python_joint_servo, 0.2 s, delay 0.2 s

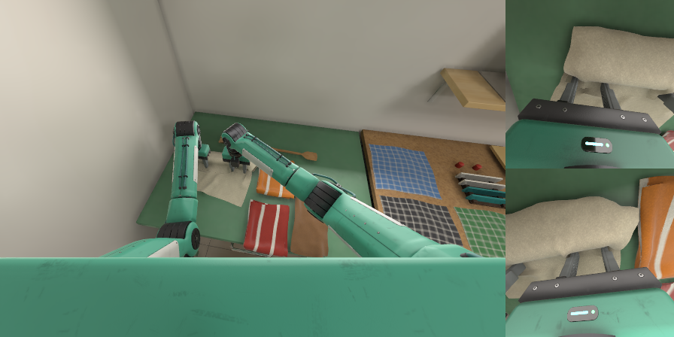R joints 44 -4 -54 62 32 -93 59, 613 63 798, 0 -1 -100, -19 -98 1, 43. L joints 27 -6 6 77 -8 -103 -15, 640 235 800, 2 0 -100, -18 -98 0, 44. Torso joints 725. Base. Head 0 55. Camera 128 1 1504, 57 0 -82, 0 -100 0
right.servo_j([0.770, -0.068, -0.951, 1.075, 0.565, -1.625, 1.031])
right.gripper.move(0.043)
left.servo_j([0.475, -0.109, 0.107, 1.353, -0.144, -1.796, -0.265])
left.gripper.move(0.044)
torso.move(0.725)
base.move(0.000, 0.000, 0.000)
head.move(0.000, 0.961)

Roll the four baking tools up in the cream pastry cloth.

right.servo_j([0.769, -0.069, -0.952, 1.070, 0.563, -1.620, 1.031])
left.servo_j([0.474, -0.108, 0.107, 1.345, -0.144, -1.788, -0.264])
